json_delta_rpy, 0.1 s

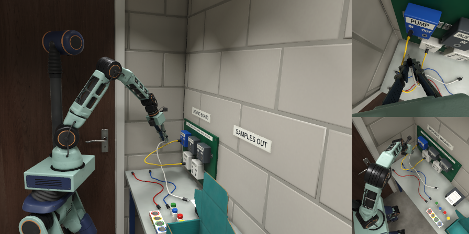R 433 451 248, 34 30 -89, 80 -59 10, 13. Base. Camera 588 -1190 700, -5 98 -19, 100 6 4

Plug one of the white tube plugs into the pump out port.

{"arm": {"position": {"x": 7.1, "y": 1.3, "z": 0.2}, "rotation": {"roll": 0.9, "pitch": 0.2, "yaw": -4.2}, "grip": 0.00}}
